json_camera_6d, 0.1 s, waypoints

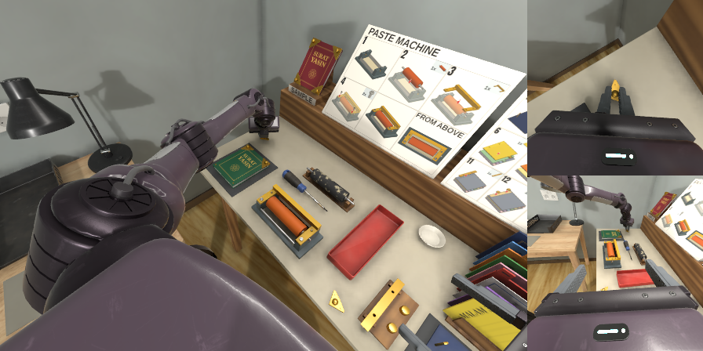R 256 197 353, -47 -41 78, 83 -51 23, 110. L -2 -171 971, -2 18 98, 100 -4 3, 13. Base. Camera 661, 0 -65 -76
{"right": {"position": [0.256, 0.197, 0.353], "rotation": [-0.299, -0.756, -0.582, 0.829, -0.508, 0.233], "gripper": 0.110}, "left": {"position": [-0.002, -0.171, 0.971], "rotation": [-0.044, -0.984, 0.175, 0.999, -0.039, 0.030], "gripper": 0.013}, "base": [0.000, 0.000, 0.000]}

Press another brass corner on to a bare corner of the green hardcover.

{"right": {"position": [0.255, 0.197, 0.353], "rotation": [-0.300, -0.755, -0.583, 0.829, -0.508, 0.232], "gripper": 0.110}, "left": {"position": [-0.006, -0.179, 0.958], "rotation": [-0.039, -0.983, 0.180, 0.999, -0.035, 0.024], "gripper": 0.000}, "base": [0.001, 0.000, 0.001]}
